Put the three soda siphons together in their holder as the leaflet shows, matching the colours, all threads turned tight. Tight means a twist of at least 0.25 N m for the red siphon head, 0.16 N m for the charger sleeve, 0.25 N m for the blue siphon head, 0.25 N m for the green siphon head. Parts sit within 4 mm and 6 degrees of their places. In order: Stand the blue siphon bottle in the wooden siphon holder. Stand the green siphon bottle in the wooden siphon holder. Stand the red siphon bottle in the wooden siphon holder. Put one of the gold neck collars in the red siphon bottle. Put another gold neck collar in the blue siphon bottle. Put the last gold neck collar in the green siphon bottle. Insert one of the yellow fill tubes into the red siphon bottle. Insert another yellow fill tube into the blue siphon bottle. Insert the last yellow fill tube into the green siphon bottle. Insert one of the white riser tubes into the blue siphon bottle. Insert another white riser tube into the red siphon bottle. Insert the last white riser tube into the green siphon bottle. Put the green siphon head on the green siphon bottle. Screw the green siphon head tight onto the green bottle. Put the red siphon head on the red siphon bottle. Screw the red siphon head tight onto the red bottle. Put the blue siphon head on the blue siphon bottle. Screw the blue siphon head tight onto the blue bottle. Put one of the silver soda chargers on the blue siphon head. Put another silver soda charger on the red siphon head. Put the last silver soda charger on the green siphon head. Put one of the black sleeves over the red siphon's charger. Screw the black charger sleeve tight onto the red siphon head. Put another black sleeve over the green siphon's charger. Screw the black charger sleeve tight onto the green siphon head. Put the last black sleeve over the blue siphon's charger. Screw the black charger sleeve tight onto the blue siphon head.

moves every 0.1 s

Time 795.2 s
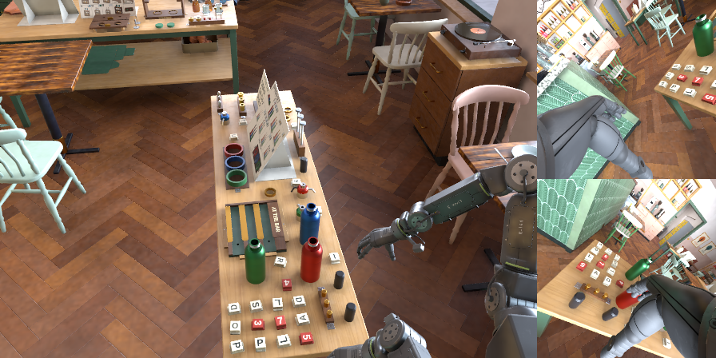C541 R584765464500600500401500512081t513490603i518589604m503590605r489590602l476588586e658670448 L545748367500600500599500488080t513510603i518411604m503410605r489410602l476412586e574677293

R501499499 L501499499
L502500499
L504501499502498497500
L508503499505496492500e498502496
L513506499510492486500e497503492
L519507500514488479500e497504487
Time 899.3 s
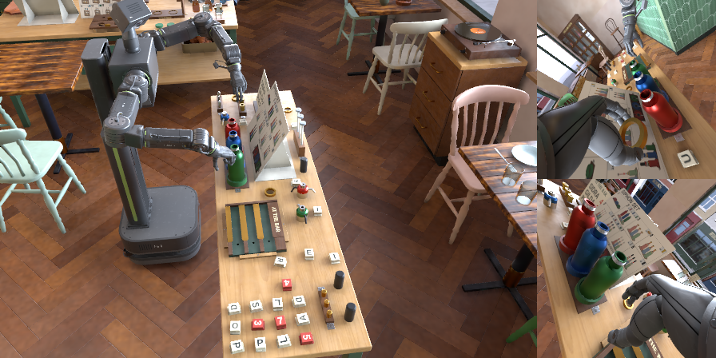C541 R455779591500600500580500560050t513508605i520571606m506570605r492534556l482532550e364724574 L463762693500600501465499594043t513488604i520431605m506432605r491464547l482465543e421711780

L487509429499519499500e518517439
L488512434499517500500e514519439
L491515449499513499500
L493518466499509499500
L496514483
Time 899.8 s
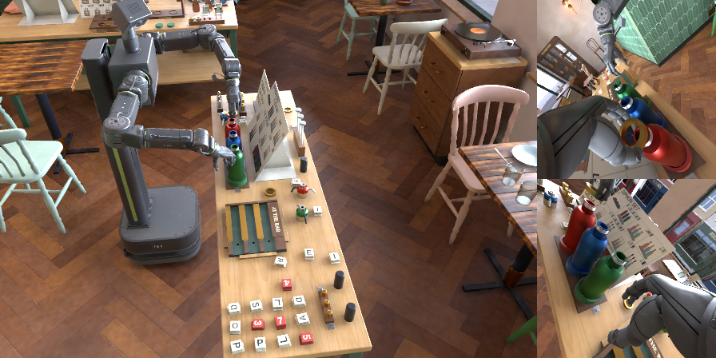C541 R455779591500600500580500560050t513508605i520571606m506570605r492534556l482532550e364724574 L459768669500600501486499599043t513488604i520431605m506432605r491464547l482465543e426718760

hold
hold
hold
hold
hold
hold
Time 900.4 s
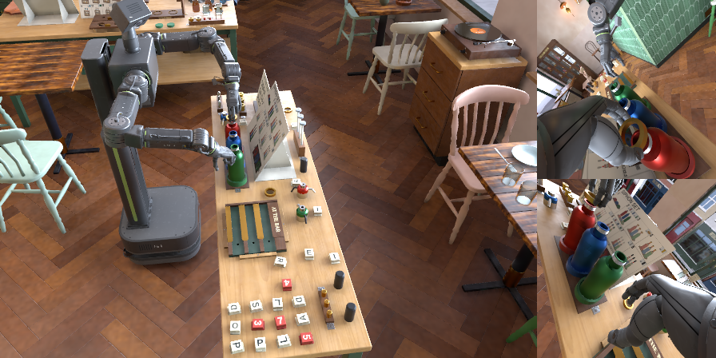C541 R455779591500600500580500560050t513508605i520571606m506570605r492534556l482532550e364724574 L459770667501600500488500599043t513488604i520431605m505432605r491464547l482465543e426720758

hold
L498499502
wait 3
L499500504501500500500
L499501506
L499501506
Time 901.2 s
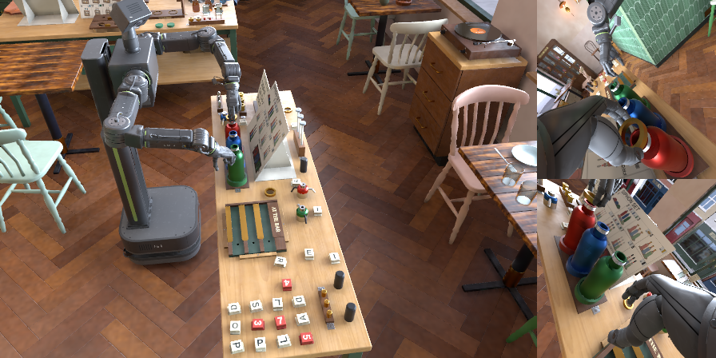C541 R455779591500600500580500560050t513508605i520571606m506570605r492534556l482532550e364724574 L458770668501600501488499599043t513488604i520431605m505432605r491464547l482465543e426720758

hold
L499502503
L498505501
L498507501
L498510501
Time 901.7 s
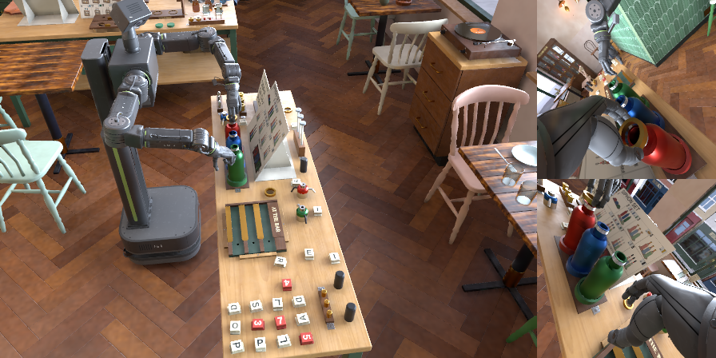C541 R455779591500600500580500560050t513508605i520571606m506570605r492534556l482532550e364724574 L458772669500600501488499599043t513488604i520431605m505432605r491464547l482465543e426720759

L499514501
L499519501
L499519501
L498516501
L498510501
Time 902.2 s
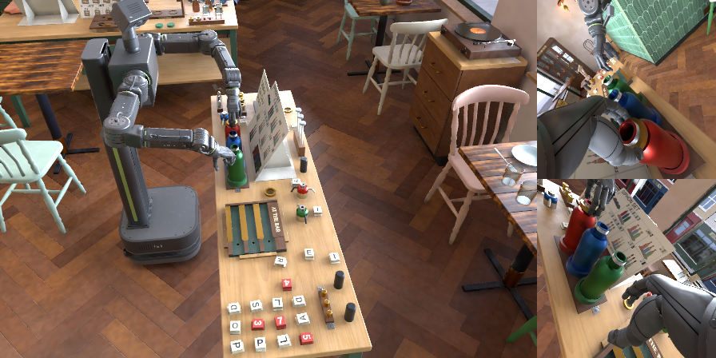C541 R455779591500600500580500560050t513508605i520571606m506570605r492534556l482532550e364724574 L458778669500600501488499599043t513488604i520431605m505432605r491464547l482465543e427724759

hold
hold
L499500501
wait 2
Lt501488498i499506500m500506499
Lt500496500i500502500m500502500
Lt500501500i500499500m500499500
Lt500501500i500499500m500499500
Lt500501500i500498500m500498500
Lt500502500i500498500m500498500
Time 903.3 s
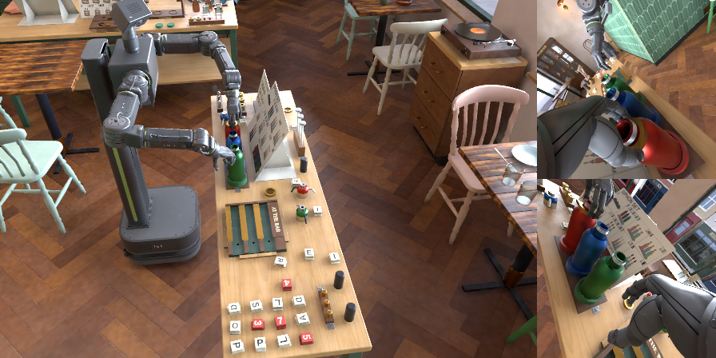C541 R455779592500600500580500560050t513508605i520571606m506570605r492534556l482532550e364724574 L458780669501600501488499599048t513490605i520429605m506430605r491464547l482465543e427725759

Lt500507500i500495500m500495500r500501501l500500501
Lt500508500i500494500m500494500r500502503l500501503
Li500496500r500501505
Lr500501503l501501504
Ll501501503
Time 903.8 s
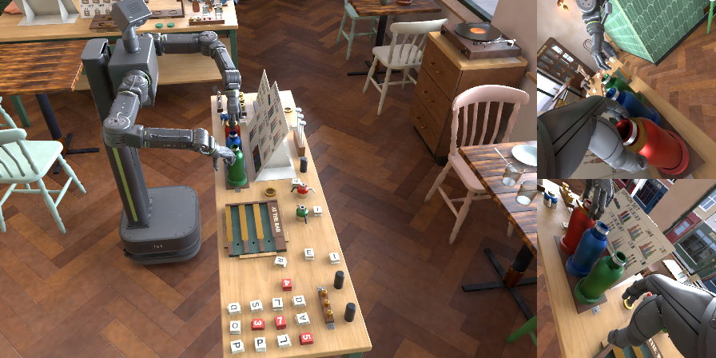C541 R455779591500600500580500560050t513508605i520571606m506570605r492534556l482532550e364724574 L458780669501600501488499599061t513498605i520424605m506424605r491466551l482467547e427725759

Lr500500502l501501503
hold
hold
R499497501 L499497501r500500502l500500501e500494497
R499491501e502494500 L499492501e500490497
R499483501e501487500 L499483501r500500502e500483497
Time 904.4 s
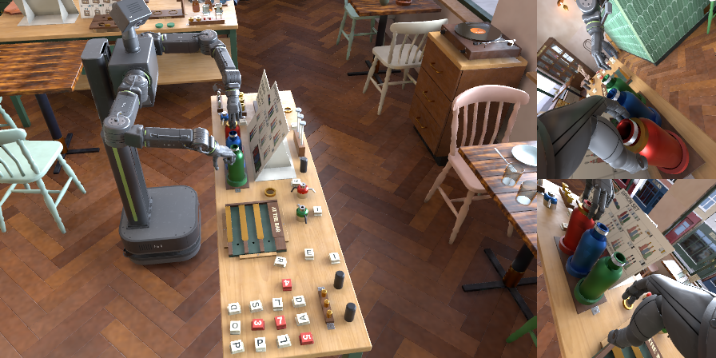C541 R455778591500600500580500560050t513508605i520571606m506570605r492534556l482532550e364724574 L459779669501600501488499599062t513498605i520424605m506424605r491466554l482467550e427724758

R499474501e501482500 L498474501e501478498
R498470501e501477500 L498470501e500475498
R499470501e501475500 L498470501e500475498
R498475501e502476500 L499475501e500477498
R499478501e502478500 L499478501e500479498
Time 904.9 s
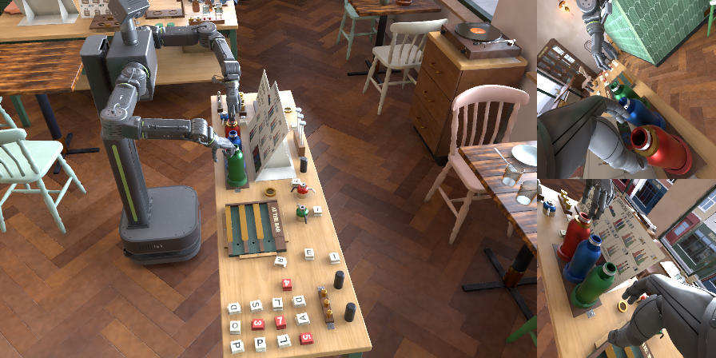C541 R455768591500600500580500560050t513508605i520571606m506570605r492534556l482532550e364715574 L458768669501600501488499599062t513498605i520424605m506424605r491466555l482467550e427714759

R499479501e502480500 L499479501e501480498
R499477501e502478500 L499477501e500478498
R499474501e502476500 L499475501e500477498
R498475501e502476500 L498475501e501477498
R498477501e502475500 L498478501e500478497
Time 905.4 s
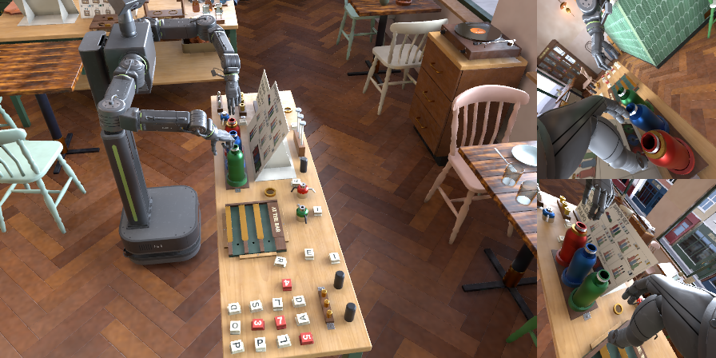C541 R455759591500600500580500560050t513508605i520571606m506570605r492534556l482532550e364706574 L458759669501600501488499599062t513498605i520424605m506424605r491466555l482467550e427705759

R499484501e502479500 L498484501e501483498
R499491501
L499496501
hold
hold
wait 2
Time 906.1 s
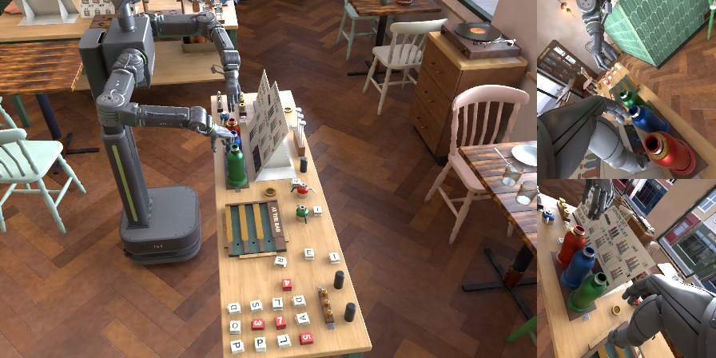C541 R455756591500600500580500560050t513508605i520571606m506570605r492534556l482532550e364701574 L458756669500600501488499599062t513498605i520424605m506424605r491466555l482467550e427701758

B498504497
B496510493
B493518488
B491525484
B488531479
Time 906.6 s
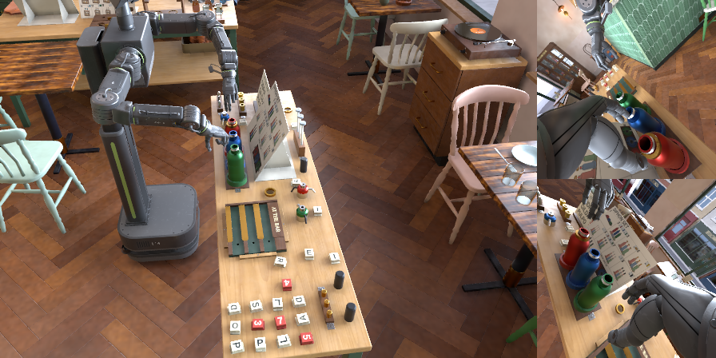C541 R448756594500600500582500557050t513508605i520571606m506570605r492534556l482532550e356701580 L454756671501600501491499600062t513498605i520424605m506424605r491466555l482467550e425701763

B486537475
B484543471
B482548467
B480553464
B479557462
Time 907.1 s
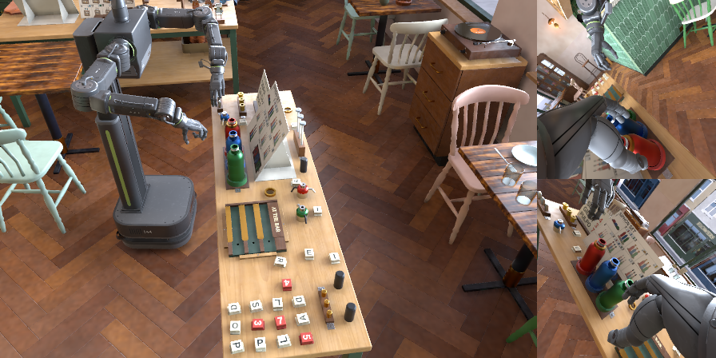C541 R423756606500600500588500547050t513508605i520571606m506570605r492534556l482532550e331701602 L438756681501600501503499600062t513498605i520424605m506424605r491466555l482467550e420701776

B478561459
B477564457
B476566456
B476567455
B476567455
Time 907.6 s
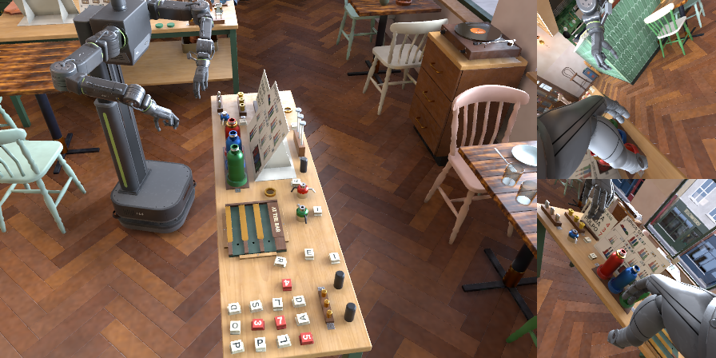C541 R391756627500600500595500532050t513508605i520571606m506570605r492534556l482532550e300701638 L419756700501600501519499598062t513498605i520424605m506424605r491466555l482467550e416701795

B476567455
B476566455
B477565456
B477562458
B478559461
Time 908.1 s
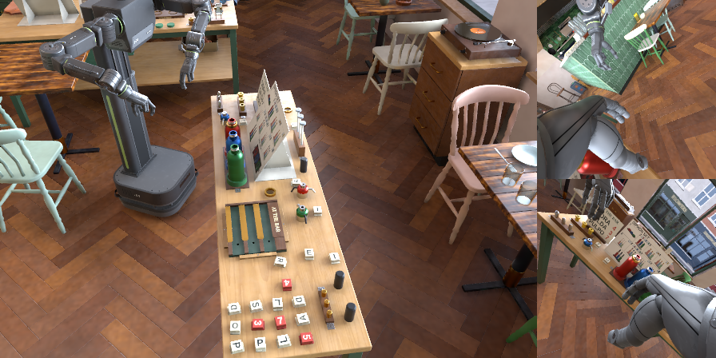C541 R363756654500600500599500516050t513508605i520571606m506570605r492534556l482532550e274701680 L402756721501600501535499594062t513498605i520424605m506424605r491466555l482467550e415701815

B480555463
B482551466
B483546469
B485540473
B487534477
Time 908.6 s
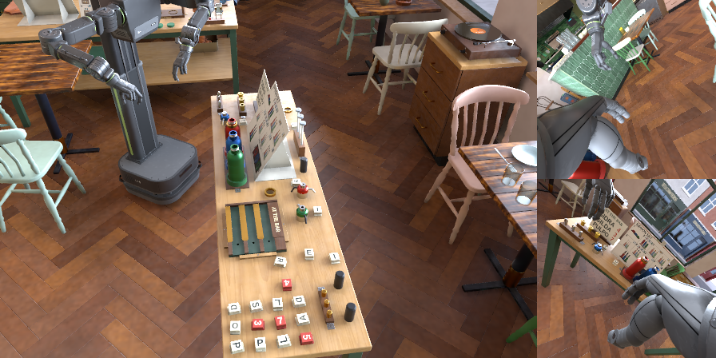C541 R345756677500600500600500504050t513508605i520571606m506570605r492534556l482532550e261701714 L392756739501600500546499589062t513498605i520424605m506424605r491466555l482467550e417701830

B489527481
B491521485
B494514490
B497507495
B500504496
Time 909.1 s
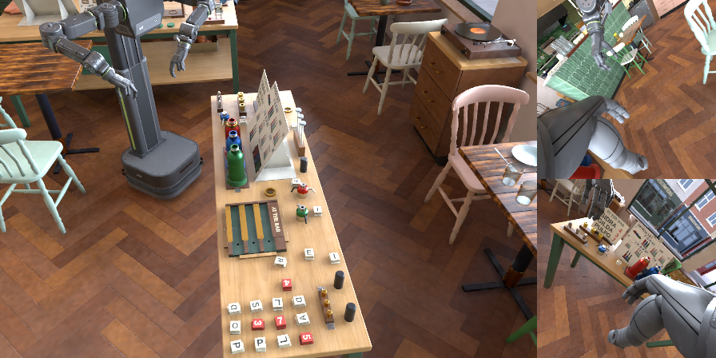C541 R338756687500600500600500499050t513508605i520571606m506570605r492534556l482532550e256701728 L388756746501600500551499586062t513498605i520424605m506424605r491466555l482467550e418701836

B502508490
B503517480
L501498505500500500500 B504525470
B506533460
B507541451
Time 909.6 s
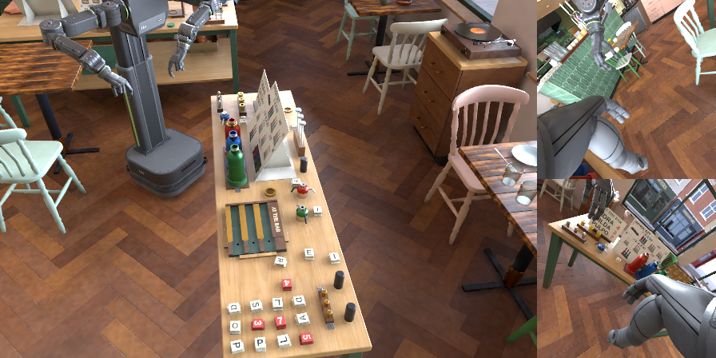C541 R331756693500600500599500490050t513508605i520571606m506570605r492534556l482532550e253701741 L386756747501600501558499581062t513498605i520424605m506424605r491466555l482467550e424701835

B509547443
B510552436
B512556430
B513560426
B513563423
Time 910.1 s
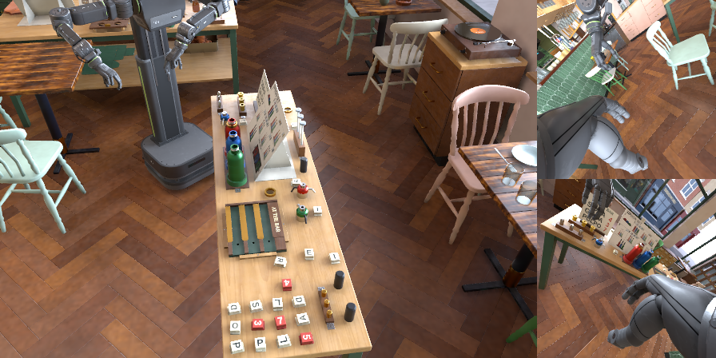C541 R315756713500600500594500466050t513508605i520571606m506570605r492534556l482532550e250701780 L381756752501600501576499565062t513498605i520424605m506424605r491466555l482467550e439701828

B513565421
B514565420
B514564421
B513562423
B512560427
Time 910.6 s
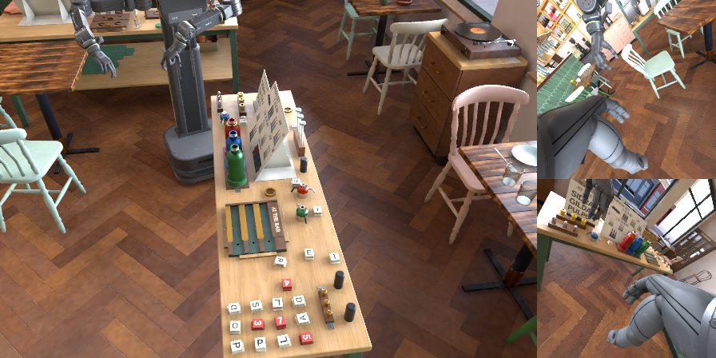C541 R302756743500600500580500439050t513508605i520571606m506570605r492534556l482532550e260701825 L378756761501600500592499539062t513498605i520424605m506424605r491466555l482467550e455701816

B511556432
B510550438
B509544445
B507538454
B505531463
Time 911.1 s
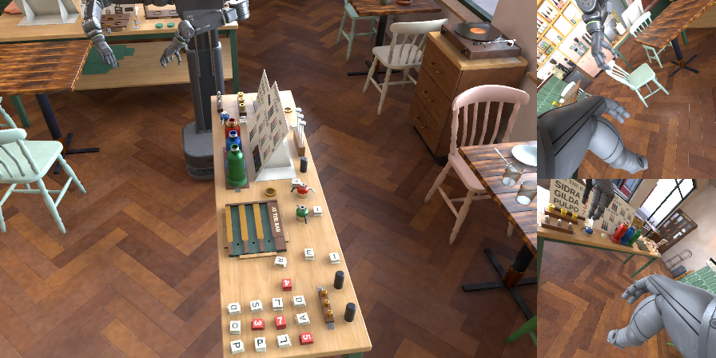C541 R299756767500600500564500423050t513508605i520571606m506570605r492534556l482532550e276701856 L376756767501600500598499518062t513498605i520424605m506424605r491466555l482467550e464701804

B504523472
B502515482
B501507492
hold
hold
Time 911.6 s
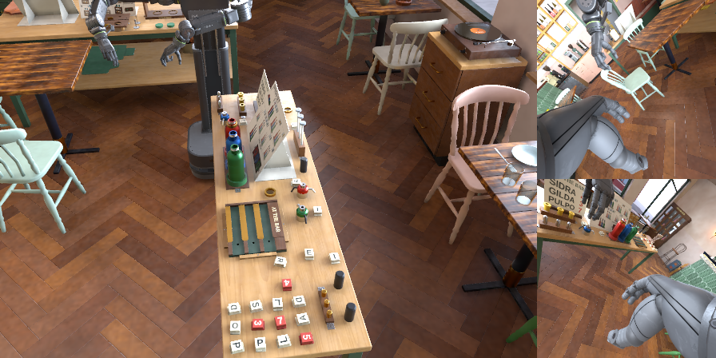C541 R299756773500600500559500419050t513508605i520571606m506570605r492534556l482532550e282701864 L376756769501600500599499512062t513498605i520424605m506424605r491466555l482467550e466701800

hold
hold
hold
L513500501500498500500
L526501501500496500500
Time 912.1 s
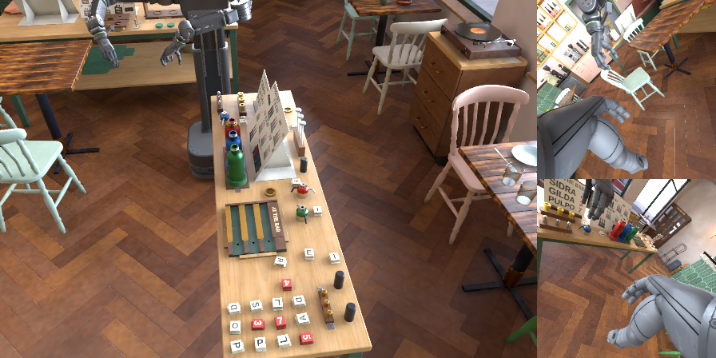C541 R299756773500600500559500420050t513508605i520571606m506570605r492534556l482532550e282701864 L377756769501600500599499512062t513498605i520424605m506424605r491466555l482467550e467701800

L543502500500494500500
L557503499500492500500e549495508
L568504499500491500500e557494513
L573504499500490500500e559496517
L574504499501490500500e560498522
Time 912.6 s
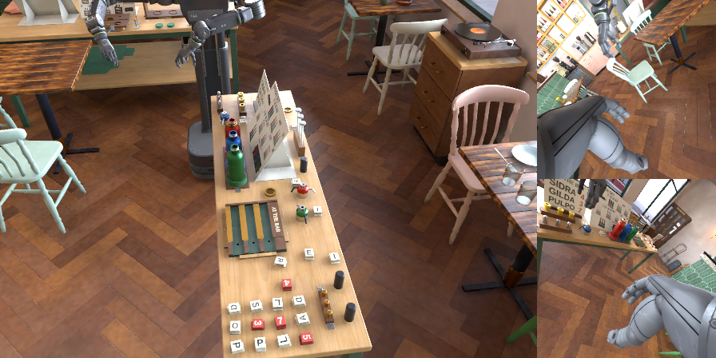C541 R299756773500600500559500420050t513508605i520571606m506570605r492534556l482532550e282701864 L398758768501600499597499522062t513498605i520424605m506424605r491466555l482467550e486699804

L574505499501490500500e557499525
L574505499501490500500e556501529
L575505499501489500500e552503531
L576505499500489500500e551503535
L576505499500489500500e547504537
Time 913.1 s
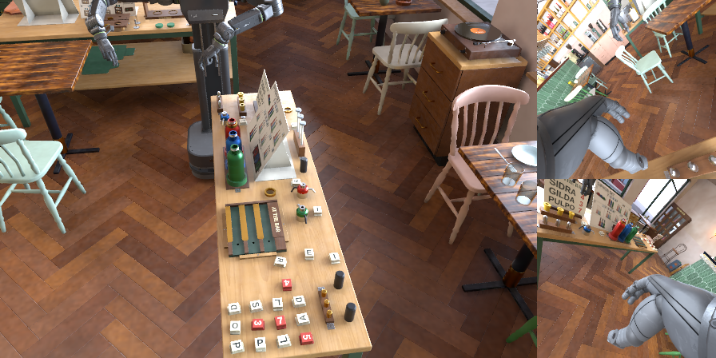C541 R299756773500600500559500420050t513508605i520571606m506570605r492534556l482532550e282701864 L427760767500600500593500536062t513498605i520424605m506424605r491466555l482467550e509699815

L575505499500490500500e542505537
Re500503499 L574505499501490500500e538505538
L574505499501490499500e534505538
L575505499500489499500e530506537
L575504499500489500500e528506537
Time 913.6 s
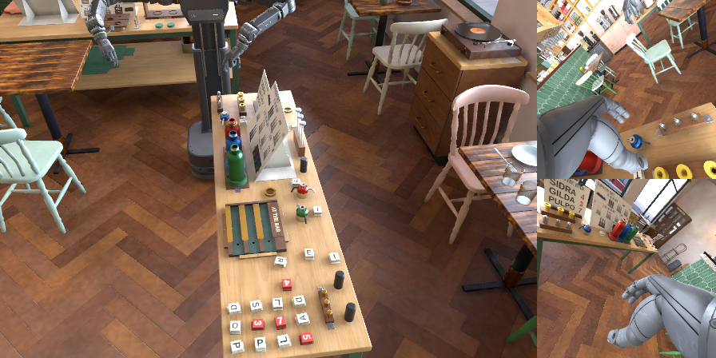C541 R299756773500600500559500420050t513508605i520571606m506570605r492534556l482532550e282701864 L456762765500600500587500549062t513498605i520424605m506424605r491466555l482467550e524701830

L575504499500489500500e523506534
L575505499500490500500e520505533
L574505499500490500500
L574505499500490500500
L574506499500489499500
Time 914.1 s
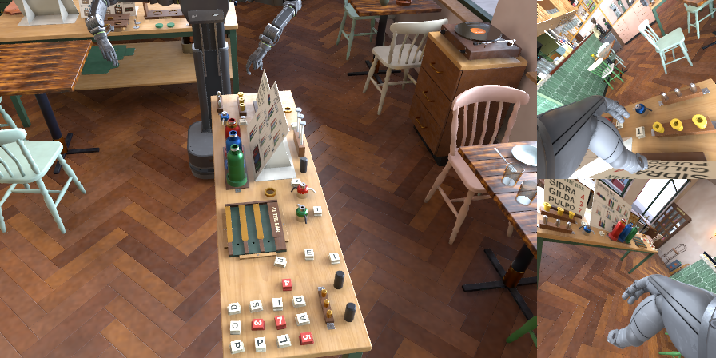C541 R299756773500600500559500420050t513508605i520571606m506570605r492534556l482532550e282701864 L485764764499600500579501561062t513498605i520424605m506424605r491466555l482467550e533703844

L574510499500489499500
L571518499500490499500
L564530500500491500500e502510507
L555542500500492500500
L543554500500494499500
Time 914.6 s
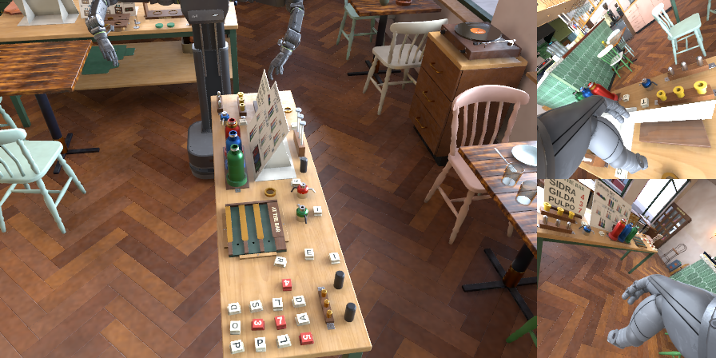C541 R299756773500600500559500420050t513508605i520571606m506570605r492534556l482532550e282701864 L512772763499600500571501571062t513498605i520424605m506424605r491466555l482467550e535707849

L532563500500495499500
L524568500
L520570501499497499500
L517569501499497499500
L514565501e477539480
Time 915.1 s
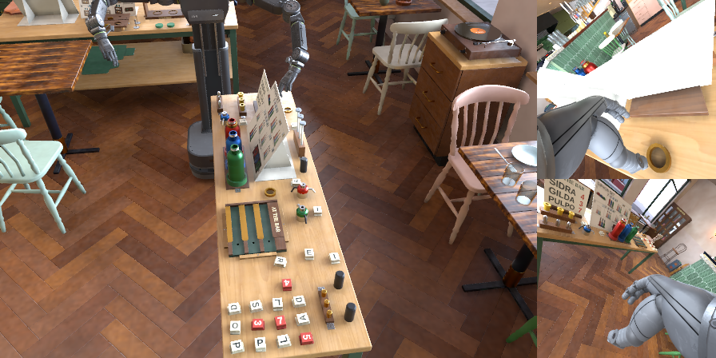C541 R299756773500600500559500420050t513508605i520571606m506570605r492534556l482532550e282701864 L523798763499600500567500574062t513498605i520424605m506424605r491466555l482467550e530720843

L509555501
L505542501
L501526501
hold
hold
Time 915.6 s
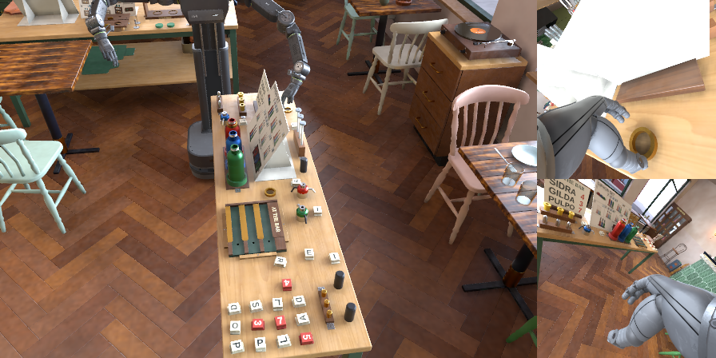C541 R299756773500600500559500420050t513508605i520571606m506570605r492534556l482532550e282701864 L525814763500600500566500575062t513498605i520424605m506424605r491466555l482467550e523731838

hold
hold
L500500501
hold
L501503501
L503509502
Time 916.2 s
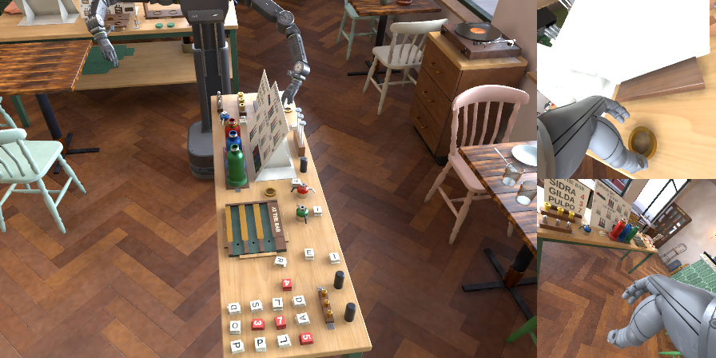C541 R299756773500600500559500420050t513508605i520571606m506570605r492534556l482532550e282701864 L525815763500600500566500575062t513498605i520424605m506424605r491466555l482467550e523731838

L504514502
L503516502
L502515502
L501513502
L500509502
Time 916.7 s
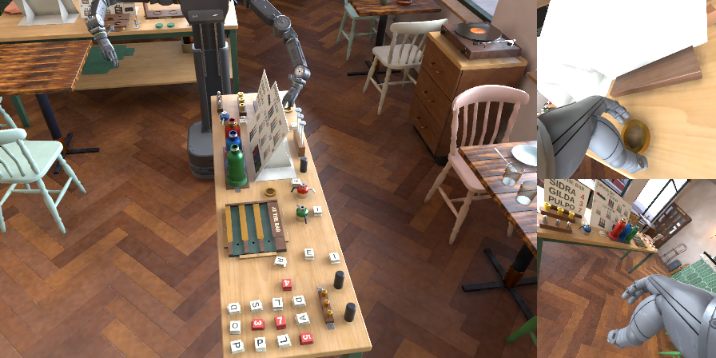C541 R299756773500600500559500420050t513508605i520571606m506570605r492534556l482532550e282701864 L526820763500600500566500575062t513498605i520424605m506424605r491466555l482467550e518736835

hold
hold
hold
Lt500495500i500505500m500505500
hold
Lt500495500i500505500m500505500
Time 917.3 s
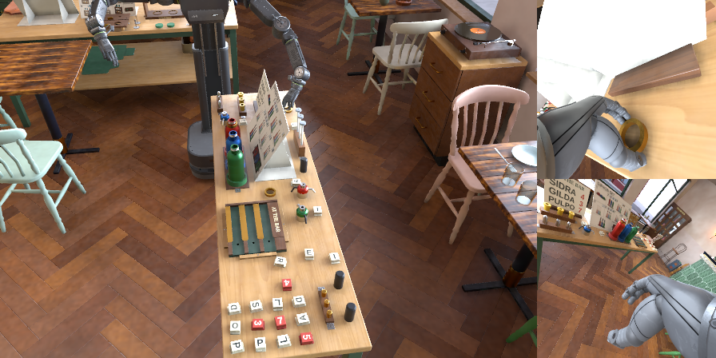C541 R299756773500600500559500420050t513508605i520571606m506570605r492534556l482532550e282701864 L526821763500600500566500575054t513494605i520428605m506427605r491466555l482467550e517737834

Lt499495500i500505500m500505500
Li500505500m500505500
Lt500496500i500505500m500505500
Lt500496500i499500500m500505500
Lt500501500i500499500m500505500
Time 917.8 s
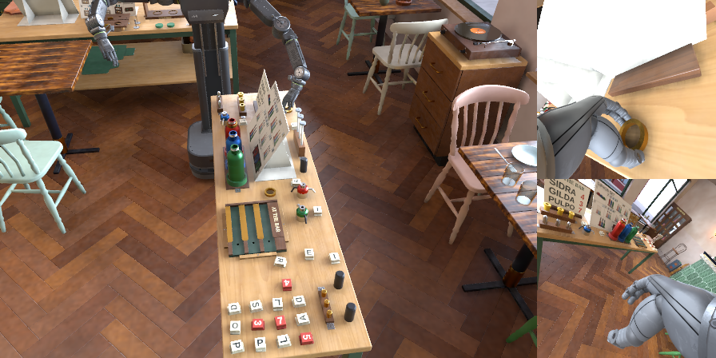C541 R299756773500600500559500420050t513508605i520571606m506570605r492534556l482532550e282701864 L526821763500600500566500575046t512491605i520432605m506433606r491466555l482467550e517737834

Lt500495500i500503500m500502500
Lt501489499i500506500m500504499r500500498l500500498
Lt501483498i499508499m500506498l501500498
L500500501m500507498r500500497
L500493500t501484498i499509499m499509498l501499498
L500481500r500500498
L500466501m500508498r500500498l500500498
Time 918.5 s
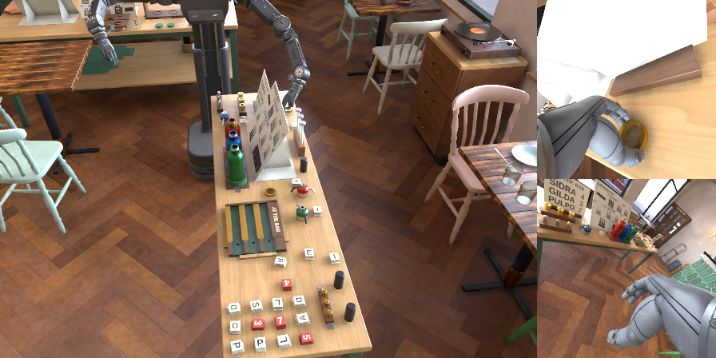C541 R299756773500600500559500420050t513508605i520571606m506570605r492534556l482532550e282701864 L526820763500600500566500575043t513490605i520434605m505434605r491466552l483467547e519736835

L500453502
L500442502500499500500r500500498l500500498
L500433502
L500427501t500483498r500499498l500499498
L500424501
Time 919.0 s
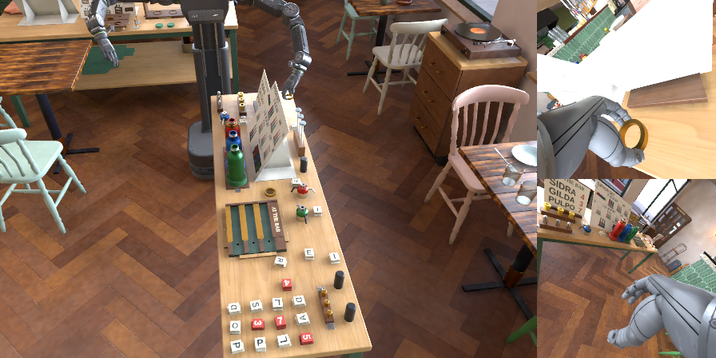C541 R299756773500600500559500420050t513508605i520571606m506570605r492534556l482532550e282701864 L526798763501600500565500576043t513490605i520434605m505434605r492466549l482467544e530721844

L500422501
L500422501r500499499l500499499
L500422501
L500422501
L500423501
